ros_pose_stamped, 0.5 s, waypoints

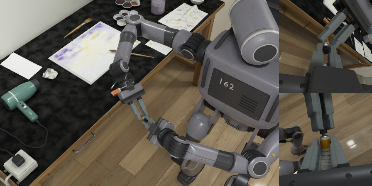R 369 -274 895, 22 73 -65, 94 -33 -6, 22. L 384 -234 903, -33 -86 -38, -79 4 61, 14. Camera 1008 199 1945, -52 -40 -75, -61 79 1
right_pose: {position: {x: 0.3692, y: -0.2736, z: 0.8949}, orientation: {x: -0.749, y: -0.514, z: -0.324, w: 0.263}}
right_gripper: {position: 0.0220}
left_pose: {position: {x: 0.3843, y: -0.2339, z: 0.9029}, orientation: {x: 0.681, y: -0.478, z: 0.133, w: 0.538}}
left_gripper: {position: 0.0137}

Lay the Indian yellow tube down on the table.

right_pose: {position: {x: 0.3698, y: -0.2739, z: 0.8952}, orientation: {x: -0.750, y: -0.513, z: -0.325, w: 0.262}}
right_gripper: {position: 0.0184}
left_pose: {position: {x: 0.3855, y: -0.2316, z: 0.9035}, orientation: {x: 0.690, y: -0.466, z: 0.121, w: 0.540}}
left_gripper: {position: 0.0102}
